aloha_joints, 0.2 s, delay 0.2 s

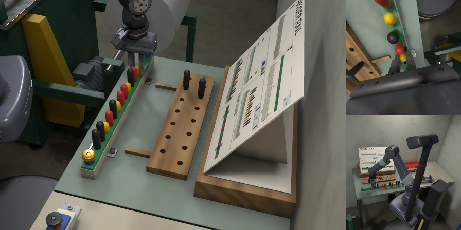R joints -19 46 95 0 39 133, 468 143 61, 1 0 -100, -92 40 -1, 17. Torso joints 514. Base. Camera 389 -804 745, 15 72 -67, 99 -16 4
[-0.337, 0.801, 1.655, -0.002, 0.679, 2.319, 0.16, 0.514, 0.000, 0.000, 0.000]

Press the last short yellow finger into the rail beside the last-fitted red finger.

[-0.337, 0.799, 1.654, -0.003, 0.683, 2.320, 0.29, 0.514, 0.000, 0.000, 0.000]
